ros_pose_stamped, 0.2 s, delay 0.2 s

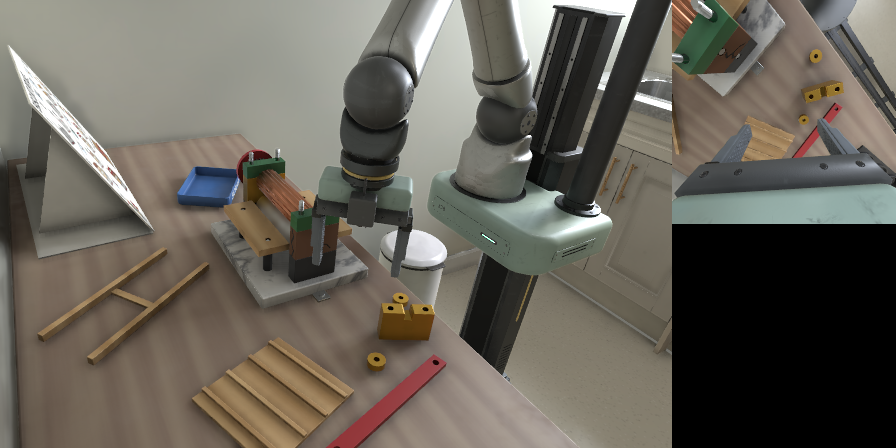R 529 209 142, 1 0 -100, -77 63 0, 94. Base. Camera 851 637 506, -48 -72 -50, -86 51 8
pose: {position: {x: 0.5285, y: 0.2087, z: 0.1420}, orientation: {x: -0.428, y: 0.904, z: -0.001, w: 0.004}}
gripper: {position: 0.0944}
base: {forward: 0.0000, left: 0.0000, turn_left: 0.000}

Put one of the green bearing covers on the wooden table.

pose: {position: {x: 0.5197, y: 0.1194, z: 0.1861}, orientation: {x: -0.618, y: 0.786, z: -0.002, w: 0.002}}
base: {forward: 0.0000, left: 0.0002, turn_left: 0.000}
